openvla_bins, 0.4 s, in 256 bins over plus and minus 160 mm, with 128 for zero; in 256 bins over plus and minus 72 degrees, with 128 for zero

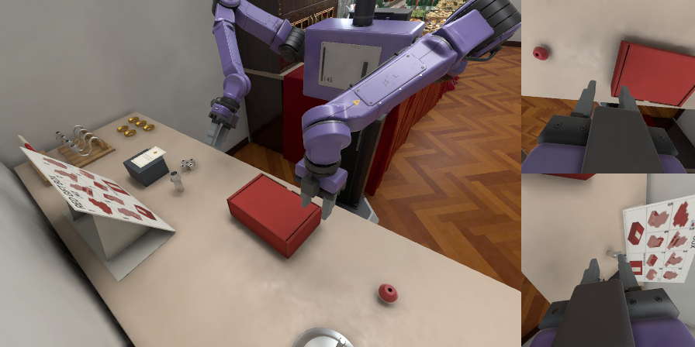R -160 -105 819, -39 92 7, -50 -14 -85, 36. L 131 78 557, 8 74 67, -72 -42 55, 44. Base. Camera 1393, -9 -74 -67

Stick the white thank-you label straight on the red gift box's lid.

55 107 177 128 128 128 98 128 128 128 128 128 128 120 128 128 128
